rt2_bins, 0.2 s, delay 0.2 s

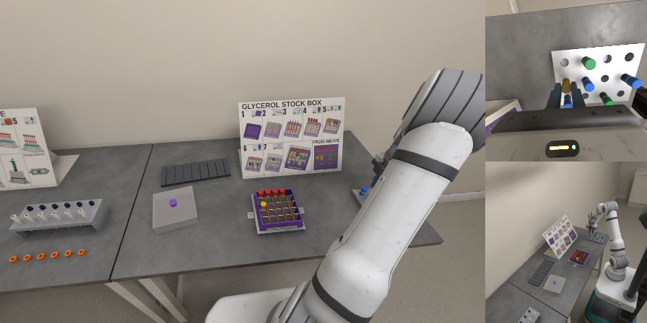R 429 -401 858, -1 1 -100, -100 1 1, 18. Base. Camera 6 140 1439, 73 -9 -68, -12 -99 0

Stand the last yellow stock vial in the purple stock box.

0 128 129 146 128 128 128 225 128 128 128
